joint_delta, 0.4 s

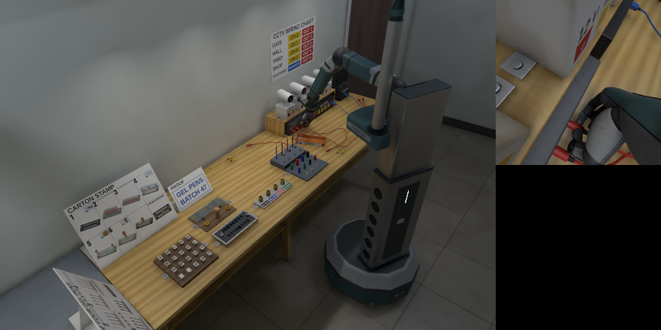R joints -12 72 81 17 89, 627 156 26, 0 62 -79, 29 -75 -59, 0, tips 16 36 106, 19 56 108, 7 45 63. Torso joints 778. Base. Camera -1148 1184 1243, 76 -27 -59, -38 -92 -6

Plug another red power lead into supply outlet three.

R498505484508496500t505515492i504484488m500500500 B500500500
